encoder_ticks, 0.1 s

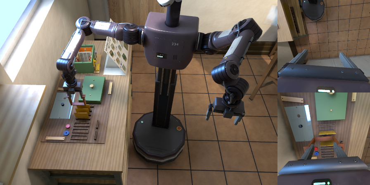R joints 97 100 -112 97 -75 -4 75, 315 -557 1068, 0 -1 -100, -19 98 -1, 66. L joints 145 23 -146 73 -84 54 117, 545 285 1405, 0 0 -100, 0 100 0, 110. Torso joints 938. Base. Camera 1158 48 2266, -62 -13 -77, -21 98 -1
3156,3191,772,3151,1194,2006,2903,66,3700,2310,390,2879,1089,2661,3380,110,938,0,0,2048

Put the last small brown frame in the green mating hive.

3101,3292,829,3191,1187,2006,2835,70,3698,2311,391,2881,1091,2658,3383,110,939,0,0,2048
